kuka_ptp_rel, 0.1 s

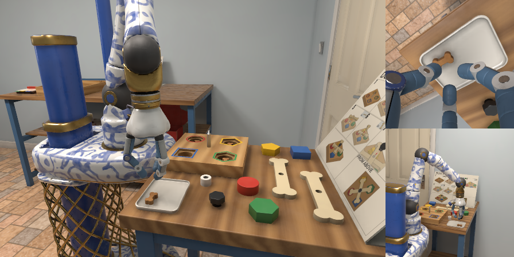R joints 1 15 -54 123 16 49 -92, 293 -269 74, 0 0 -100, 89 46 0, 23, tips 0 -20 147, 17 10 147, -17 10 147. Torso joints 509. Base. Camera 524 -727 336, -26 91 -31, 96 27 -2

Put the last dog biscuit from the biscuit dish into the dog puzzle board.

PTP_REL {A1 -0.07, A2 0.02, A3 -0.01, A4 -0.11, A5 0.00, A6 0.10, A7 0.08}
GRIP(22.7)
